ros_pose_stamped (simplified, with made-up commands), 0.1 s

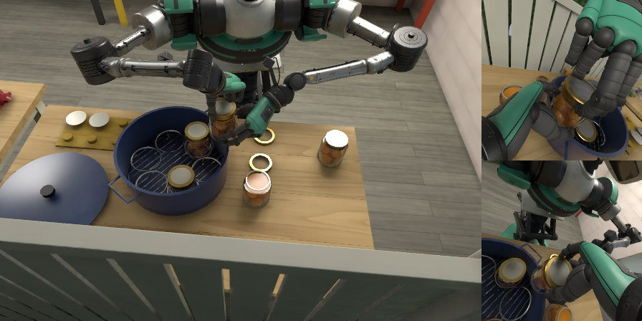R 432 -118 242, 0 0 -100, -78 63 0, 66, tips 15 6 124, 24 87 126, 6 87 126, -10 43 56, -22 42 51. L 434 -108 167, -23 -82 -53, -97 26 1, 71, tips 14 -5 124, 24 -91 125, 6 -92 125, -10 -40 60, -21 -39 54. Base. Camera 1051 -174 854, -58 10 -81, 15 99 2
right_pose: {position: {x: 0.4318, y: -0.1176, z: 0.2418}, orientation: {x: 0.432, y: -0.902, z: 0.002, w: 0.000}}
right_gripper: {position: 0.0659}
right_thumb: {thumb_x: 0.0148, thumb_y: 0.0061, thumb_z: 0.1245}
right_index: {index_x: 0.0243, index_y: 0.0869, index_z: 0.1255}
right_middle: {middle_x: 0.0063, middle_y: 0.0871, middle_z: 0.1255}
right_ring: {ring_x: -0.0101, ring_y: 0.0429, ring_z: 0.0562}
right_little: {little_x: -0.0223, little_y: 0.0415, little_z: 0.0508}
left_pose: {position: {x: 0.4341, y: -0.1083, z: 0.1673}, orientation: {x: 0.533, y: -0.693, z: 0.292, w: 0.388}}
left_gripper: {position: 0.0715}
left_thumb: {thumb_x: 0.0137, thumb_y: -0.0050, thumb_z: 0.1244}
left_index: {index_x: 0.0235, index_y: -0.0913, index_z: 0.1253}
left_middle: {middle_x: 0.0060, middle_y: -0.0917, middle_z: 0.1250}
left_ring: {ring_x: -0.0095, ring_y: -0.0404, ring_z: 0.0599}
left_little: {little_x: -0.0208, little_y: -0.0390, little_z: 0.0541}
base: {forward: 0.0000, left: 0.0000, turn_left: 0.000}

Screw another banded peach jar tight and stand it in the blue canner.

right_pose: {position: {x: 0.4302, y: -0.1201, z: 0.2434}, orientation: {x: 0.218, y: -0.976, z: 0.001, w: 0.001}}
right_gripper: {position: 0.0509}
right_thumb: {thumb_x: 0.0188, thumb_y: 0.0441, thumb_z: 0.1175}
right_index: {index_x: 0.0222, index_y: 0.0672, index_z: 0.1235}
right_middle: {middle_x: 0.0063, middle_y: 0.0682, middle_z: 0.1216}
right_ring: {ring_x: -0.0102, ring_y: 0.0434, ring_z: 0.0565}
right_little: {little_x: -0.0221, little_y: 0.0415, little_z: 0.0507}
left_pose: {position: {x: 0.4336, y: -0.1083, z: 0.1680}, orientation: {x: 0.534, y: -0.692, z: 0.292, w: 0.388}}
left_gripper: {position: 0.0565}
left_thumb: {thumb_x: 0.0192, thumb_y: -0.0538, thumb_z: 0.1123}
left_index: {index_x: 0.0219, index_y: -0.0668, index_z: 0.1233}
left_middle: {middle_x: 0.0054, middle_y: -0.0671, middle_z: 0.1203}
left_ring: {ring_x: -0.0095, ring_y: -0.0414, ring_z: 0.0569}
left_little: {little_x: -0.0208, little_y: -0.0400, little_z: 0.0521}
